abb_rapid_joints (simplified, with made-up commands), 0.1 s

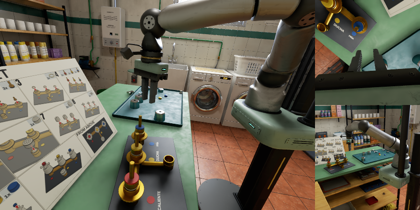R joints -59 57 -71 87 55 76 117, 585 176 1031, 0 1 -100, 70 -71 0, 27. Torso joints 573. Base. Camera 578 654 1210, -5 -92 -39, -100 2 8
MoveAbsJ [-58.6,56.6,-71.0,87.4,54.9,75.7,116.7], v10, fine, tool0;
g_MoveTo 27.0;
Set_torso [572.7];
Set_base [0.0,0.0,0.0];

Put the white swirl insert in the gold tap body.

MoveAbsJ [-57.5,52.1,-70.3,96.3,51.8,70.5,99.5], v400, fine, tool0;
Set_base [-0.1,0.0,0.0];
